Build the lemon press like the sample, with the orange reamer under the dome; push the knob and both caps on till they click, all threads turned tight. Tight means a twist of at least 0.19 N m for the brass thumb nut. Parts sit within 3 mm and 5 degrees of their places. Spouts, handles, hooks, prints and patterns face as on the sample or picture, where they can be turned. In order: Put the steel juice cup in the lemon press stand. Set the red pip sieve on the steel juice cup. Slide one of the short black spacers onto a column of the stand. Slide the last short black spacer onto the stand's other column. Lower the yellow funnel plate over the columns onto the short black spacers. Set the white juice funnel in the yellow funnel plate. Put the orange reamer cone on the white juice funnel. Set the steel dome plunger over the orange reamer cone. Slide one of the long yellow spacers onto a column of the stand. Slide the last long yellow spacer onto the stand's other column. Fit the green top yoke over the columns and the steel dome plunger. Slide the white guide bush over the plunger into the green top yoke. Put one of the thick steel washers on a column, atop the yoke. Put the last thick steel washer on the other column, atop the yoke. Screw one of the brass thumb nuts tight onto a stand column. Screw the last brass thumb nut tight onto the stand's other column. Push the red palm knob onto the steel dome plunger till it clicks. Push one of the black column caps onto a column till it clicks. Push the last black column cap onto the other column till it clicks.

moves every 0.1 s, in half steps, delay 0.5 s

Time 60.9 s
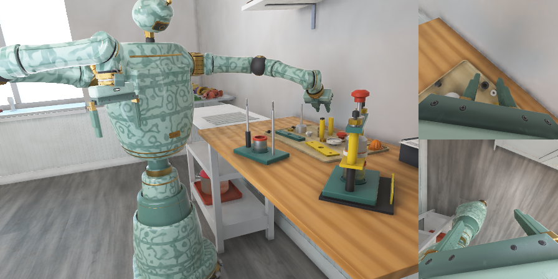C517 R432544433500600500433500426110e360494428 L627567558548570553575499433037e558511585

L499504502
hold
L498498499500500500492
hold
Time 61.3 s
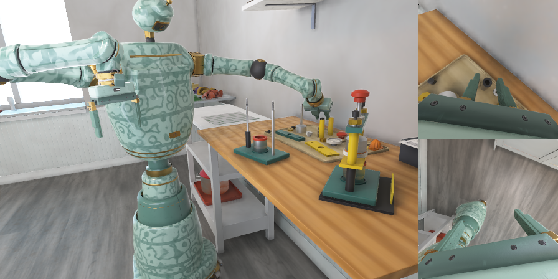C517 R432544433500600500433500426110e360494428 L627575558548570553575499434037e558515582

L500498500
L499500502500500500492
hold
L499500502500500500492
hold
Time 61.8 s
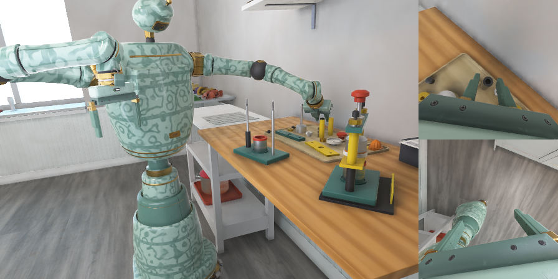C517 R432544433500600500433500426110e360494428 L627576558548570553575499434028e558515582

L500498500500500500492
hold
hold
hold
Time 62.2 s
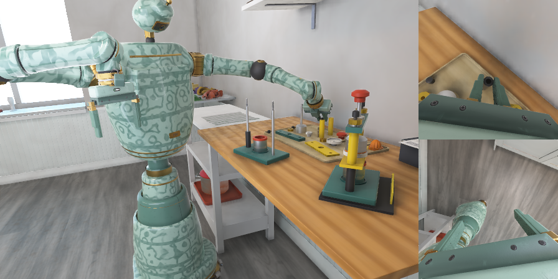C517 R432544433500600500433500426110e360494428 L627576558548570553575499434020e558515582

L496476499
L491452490500502500500e505472510
L467442467500504500500e503466510
L441446443500506500500e503470497
L430448433502508501500
L427450430502508501500
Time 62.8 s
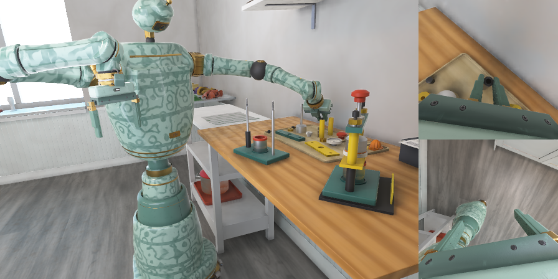C517 R432544433500600500433500426110e360494428 L627574557548570553575499434019e558514583

L428452428500508500500
L428452428500508500500
L428452428500508500500
L427452430500508500500
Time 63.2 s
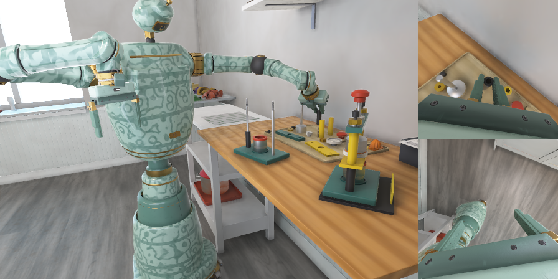C517 R432544433500600500433500426110e360494427 L617562547550570551572499430019e559508583

L425452429502508501500
L426450427501508503500
L426450427499508502500
L428452428500508500500
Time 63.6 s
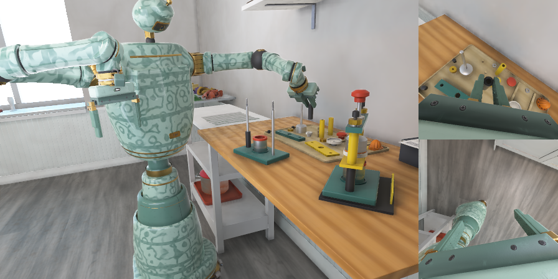C517 R432544433500600500433500426110e360494427 L602552532554570547567498426019e559501576

Re502500501 L427452430500508500500e462436432
L427450430500508500500
L427450430499508502500
L429452431499510502500
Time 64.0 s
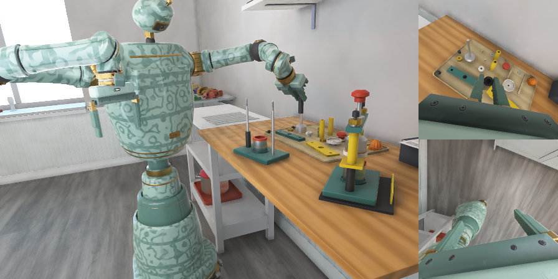C517 R432544433500600500433500426110e360494427 L586542516556570544562499422019e555490564

L429452431500510500500e441454439
L432454434500508500500e436456441
L443462446498506499500e448472454
L459472460498506499500
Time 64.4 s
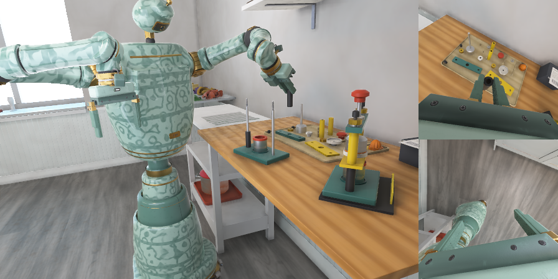C517 R432544433500600500433500426110e360494427 L570531501559570540557499418019e546478549

L476482477
L487490489
L493496495
hold
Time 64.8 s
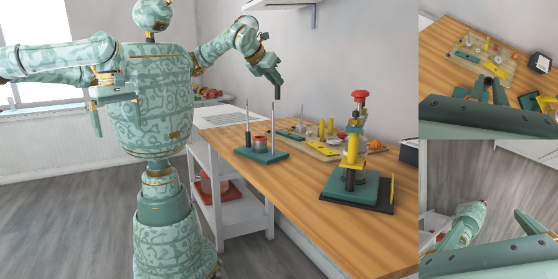C517 R432544433500600500433500426110e360494427 L556522487561570537552499415019e534470537

hold
hold
hold
hold
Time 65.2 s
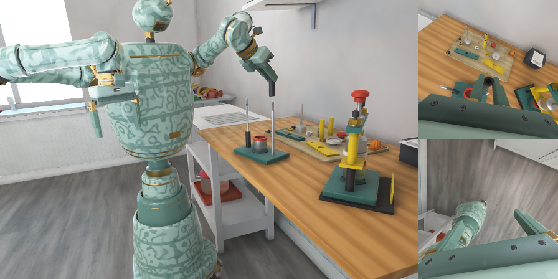C517 R432544433500600500433500426110e360494427 L553520483562570535551498414019e530468534

L500500500
L499504496
L499506491
L500504489
L499504491
L498506493
L499506491
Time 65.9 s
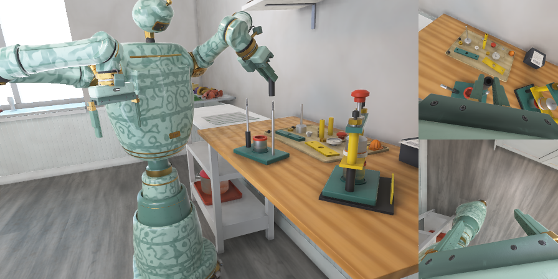C517 R432544433500600500433500426110e360494428 L553520483562570535551498414019e530469534

L499506491
L498506493
L499508496
L501510498
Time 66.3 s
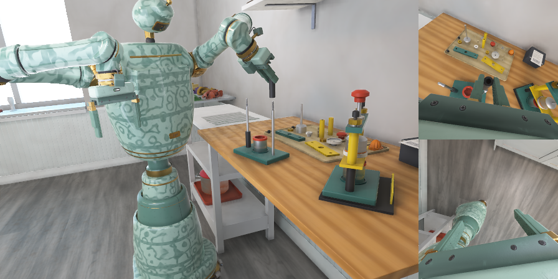C517 R432544433500600500433500426110e360494427 L553521481562570536551498414019e529471532

L500510500
L500508500
L499504502
hold
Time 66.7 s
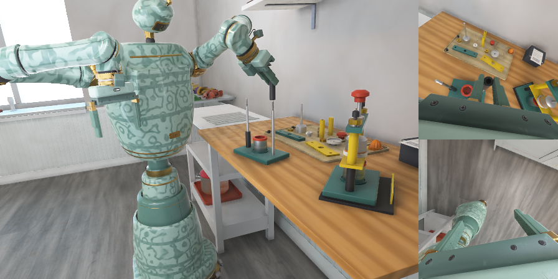C517 R432544433500600500433500426110e360494427 L552523479562570535551498414019e529472530

hold
L500518500
L500536500
L500544500
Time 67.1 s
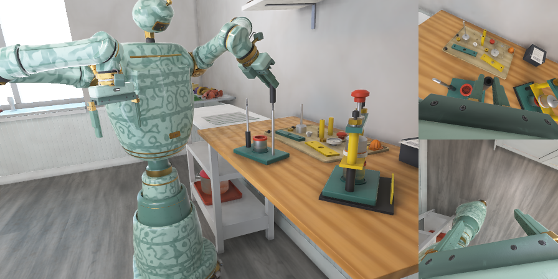C517 R432544433500600500433500426110e360494427 L553525479562570535551498414019e529474530

L500548500
L500560500
L499576502
L500586500
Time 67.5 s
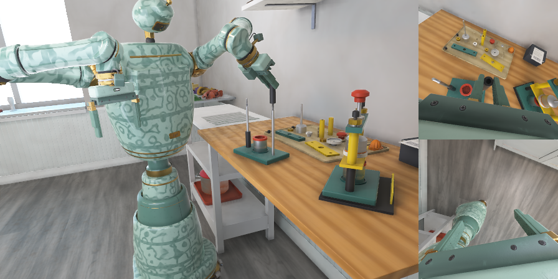C517 R432544433500600500433500426110e360494428 L553528479562570535551498414019e530476529

L500590500e510568491
L498592499
L499590502
L500574500
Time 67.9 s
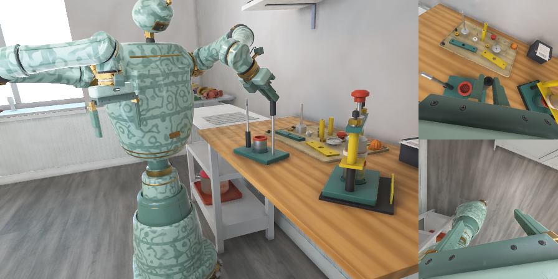C517 R432544433500600500433500426110e360494428 L553540478562570536551498414019e531484527

L498554499
L498538499
L499526502
L499514502
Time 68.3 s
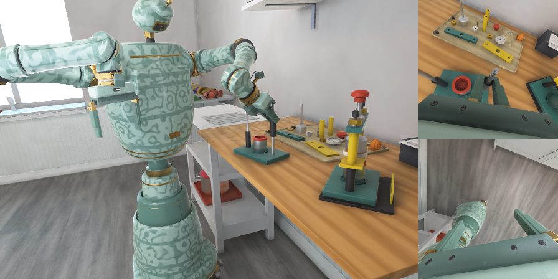C517 R432544433500600500433500426110e360494428 L553560478562570536551499414019e532498525

hold
hold
hold
L500498500500500500510
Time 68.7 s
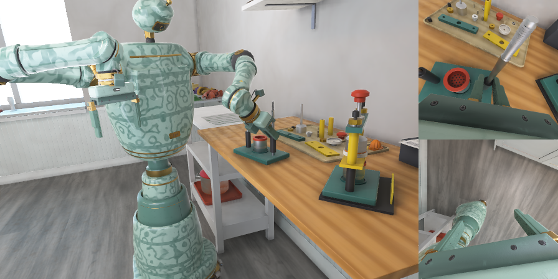C517 R432544433500600500433500426110e360494428 L553571478562570535551498414019e532505524

hold
hold
hold
L499488502
L499466502
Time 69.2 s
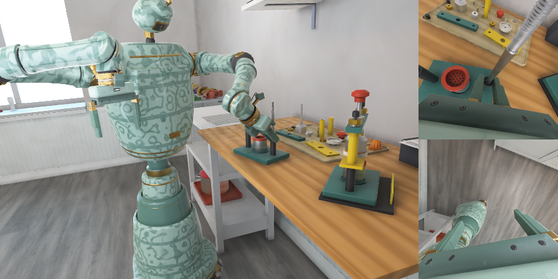C517 R432544433500600500433500426110e360494428 L553572478562570535551498414019e532506525

L500438500
L497414501
L499400502
L499396502
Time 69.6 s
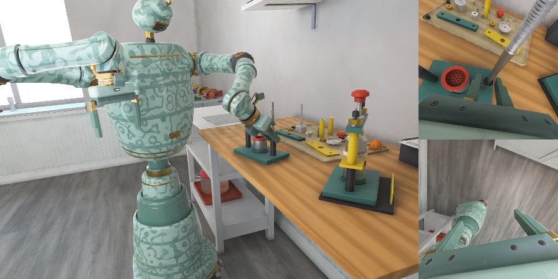C517 R432544433500600500433500426110e360494427 L553572478562570535551498414029e532505525

L504400506499504502500
L511410512498512506500
L521438520497520508500
L527478526496526511500
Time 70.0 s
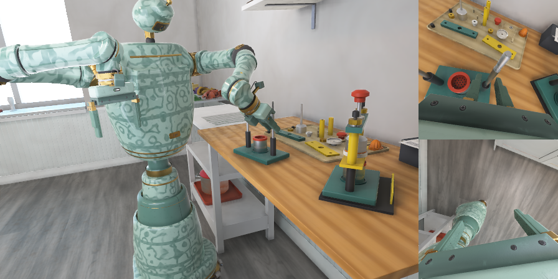C517 R432544433500600500433500426110e360494427 L552557478562570535550498414029e533493526

L530508530495532513500
L529520531497534514500
L529524531497532514500e554550570
L527524531497532514500
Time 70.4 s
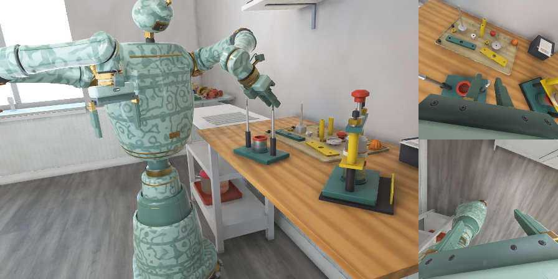C517 R432544433500600500433500426110e360494428 L554537480562572530545498411029e536480534

L527524531498532512500
L526522528500530513500
L521518524500526511500
L515512518499518508500
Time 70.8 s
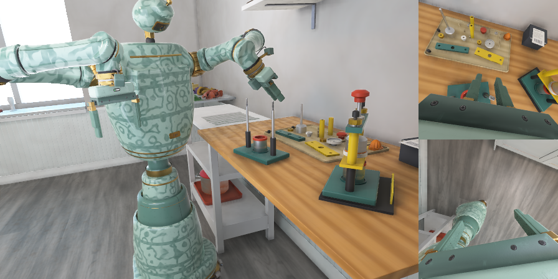C517 R432544433500600500433500426110e360494428 L560538486560579513523499403029e549487549

L509508512501510504500
hold
hold
hold
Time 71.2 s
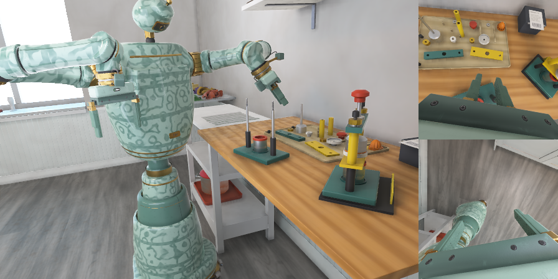C517 R432544433500600500433500426110e360494428 L566543492554584500500499400029e556497563

hold
hold
B503500495
B509500487
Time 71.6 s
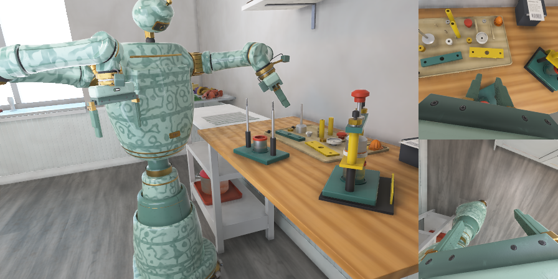C517 R432544433500600500433500426110e360494427 L568545494551586496493500400029e557499566

B515500478
B519501472
B522501468
B523500466
B522500467
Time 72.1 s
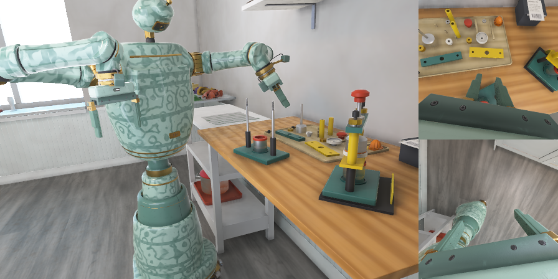C517 R431544433500600500432500427110e359494428 L567545493551586496493499400029e558499563

B519500471
B515500478
B510500486
hold
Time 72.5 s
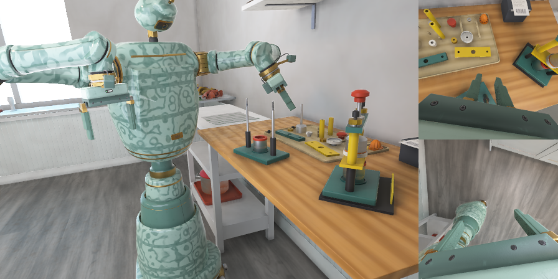C517 R428544427500600500426500433110e355494429 L569545475551586492484500401029e566499545

hold
hold
hold
hold
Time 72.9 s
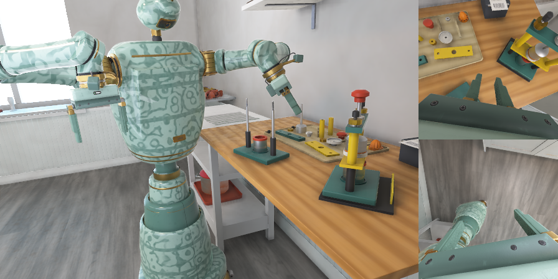C517 R424544422500600500421500439110e352494429 L568545459550586488476500403029e570499531

hold
hold
L507508509501508503535
L516518514502516507500
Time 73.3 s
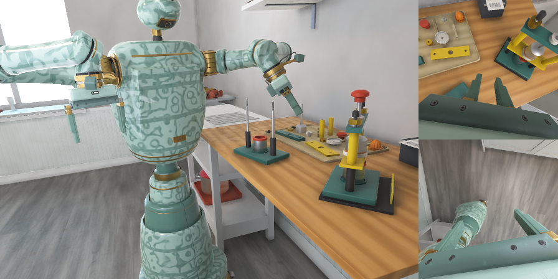C517 R423544422500600500421500439110e352494429 L568545458550586487476500403029e570499531

L526528522502526511500
L531534528504532512500
L534538531506534513500
L532538530508536513500
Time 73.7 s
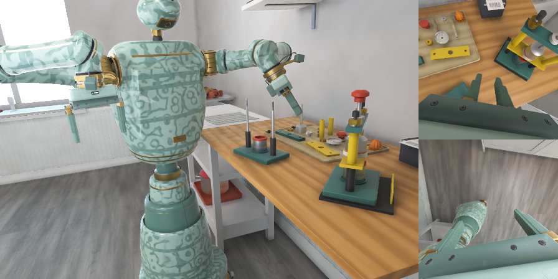C517 R424544422500600500421500439110e352494429 L568545458550586487475500403029e571500532

L532538530508536513500
L533538533509534512500
L533538533509534512500
L533538533511536512500
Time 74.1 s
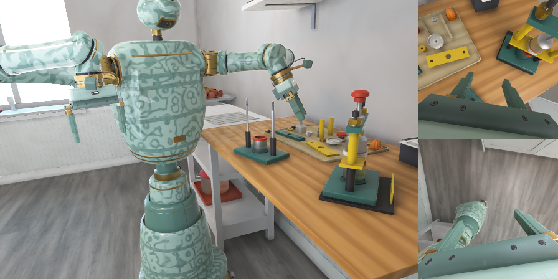C517 R424544422500600500421500439110e352494429 L574552463539590481457500410064e574508544

L533538533511536510500
L533536533512534508500
L534538535513534507500
L534538535513536507500
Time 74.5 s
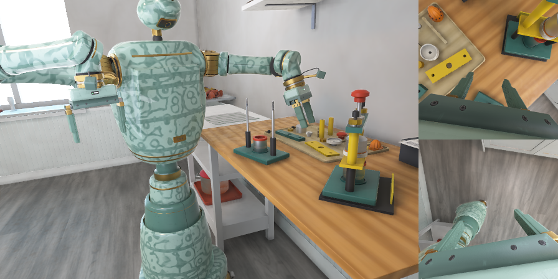C517 R424544422500600500421500439110e352494429 L581560470525594479435501424064e575513554

L534538535514536507500
L534536535514534507500
L534536535513534505500
L532534535514534503500
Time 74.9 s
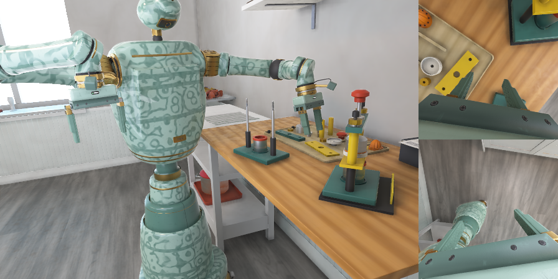C517 R424544422500600500421500439110e352494429 L588569477513598483417501444064e575516559

L526528528512528502500
L521520520508520501500
L512512513506512500500
L508506507503506499500
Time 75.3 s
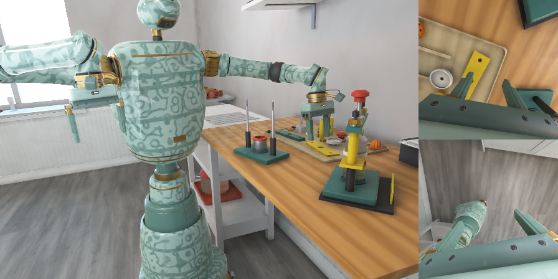C517 R424544422500600500421500439110e352494429 L596577485504600491406501467064e575519559

L503502503
L499500502500500500500
hold
L500498500
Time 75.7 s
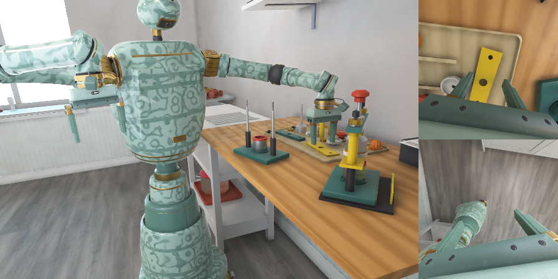C517 R424544422500600500421500439110e352494429 L601583490501600499401501485064e574521558

hold
hold
L500512500
L499526497
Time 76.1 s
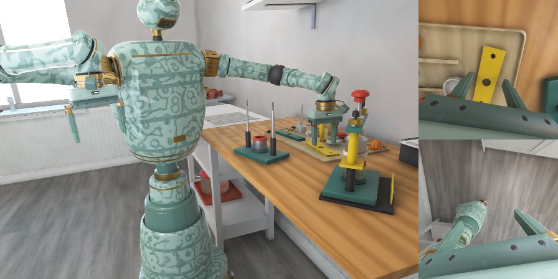C517 R424544422500600500421500439110e352494429 L602584491501600500401501487064e574521558

L499530497
L500524500
L499512502
hold
L500500500
L500500500502500501460
